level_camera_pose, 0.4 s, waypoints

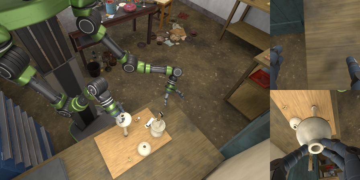R -77 767 401, 35 93 11, -30 0 95, 24, tips 0 -21 145, 12 21 146, -12 21 146. L 298 1017 660, 29 86 -42, -92 13 -38, 126, tips 0 75 145, 12 -74 147, -12 -74 147. Base. Camera 1890, -1 80 60, 100 1 0
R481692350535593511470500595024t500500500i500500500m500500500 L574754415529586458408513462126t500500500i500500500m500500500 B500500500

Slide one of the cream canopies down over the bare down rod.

R482694351536593512468500595009t500510497i500492497m500490497 L574754415529586459408513462126
